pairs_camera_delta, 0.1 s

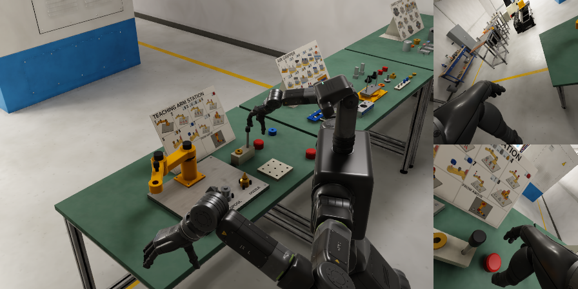R 196 -79 2206, 3 85 53, -61 -40 68, 77, tips 15 1 125, 24 92 126, 6 92 125, -10 40 66, -22 39 60. L -108 294 1134, 3 85 53, 97 10 -22, 96, tips 15 12 123, 21 -106 124, 4 -106 125, -13 -107 122, -28 -104 102. Base. Camera 1234, -3 -85 -53

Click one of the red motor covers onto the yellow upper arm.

R: position x=+13 y=+31 z=+33 rotation rx=+0.5 ry=+0.4 rz=+0.3 grip=+1 thumb thumb_x=+0 thumb_y=+0 thumb_z=+0 index index_x=+0 index_y=+0 index_z=+0 middle middle_x=+0 middle_y=+0 middle_z=+0 ring ring_x=+0 ring_y=+0 ring_z=-1 little little_x=+0 little_y=+0 little_z=+0 | L: position x=+0 y=+0 z=+0 | base forward=+0 left=+0 turn_left=+0.0
